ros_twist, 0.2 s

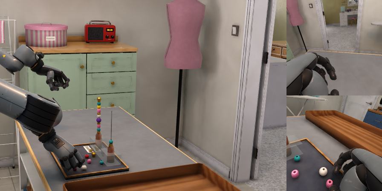R 464 -130 28, 34 20 -92, 42 -91 -4, 11, tips 17 27 108, 26 66 109, 6 44 75, -13 40 67. L 530 293 214, 26 -42 -87, -86 -51 -1, 10, tips 17 -28 107, 26 -64 109, 6 -44 75, -13 -40 66. Base. Camera 78 -1494 640, 42 88 -23, 90 -43 4

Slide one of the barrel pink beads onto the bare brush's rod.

right_twist: {linear: {x: 0.023, y: 0.004, z: -0.051}, angular: {x: 0.00, y: 0.00, z: 0.00}}
right_gripper: {position: 0.011}
right_thumb: {thumb_x: 0.000, thumb_y: 0.000, thumb_z: 0.000}
right_index: {index_x: 0.000, index_y: 0.000, index_z: 0.000}
right_middle: {middle_x: 0.000, middle_y: 0.000, middle_z: 0.000}
right_ring: {ring_x: 0.000, ring_y: 0.000, ring_z: 0.000}
left_twist: {linear: {x: 0.000, y: 0.000, z: 0.000}, angular: {x: 0.00, y: 0.00, z: 0.00}}
left_gripper: {position: 0.010}
left_thumb: {thumb_x: 0.000, thumb_y: 0.000, thumb_z: 0.000}
left_index: {index_x: 0.000, index_y: 0.000, index_z: 0.000}
left_middle: {middle_x: 0.000, middle_y: 0.000, middle_z: 0.000}
left_ring: {ring_x: 0.000, ring_y: 0.000, ring_z: 0.000}
cmd_vel: {linear: {x: 0.000, y: 0.000}, angular: {z: 0.00}}
